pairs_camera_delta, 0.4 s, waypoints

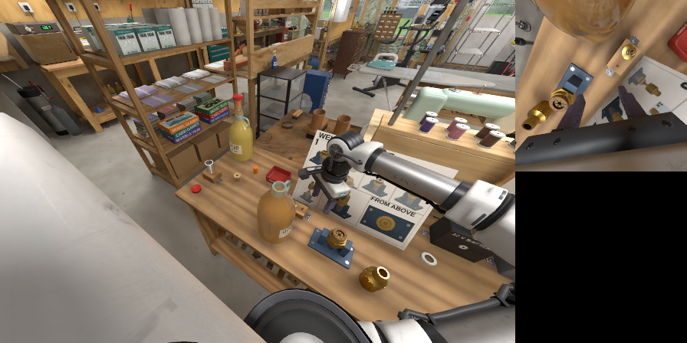R 211 100 572, 0 72 69, -26 -67 69, 60. Base. Camera 611, 0 -72 -70

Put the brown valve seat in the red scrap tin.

position x=+40 y=+56 z=-57 rotation rx=+0.1 ry=+0.0 rz=+0.1 | base forward=+0 left=-1 turn_left=+0.0
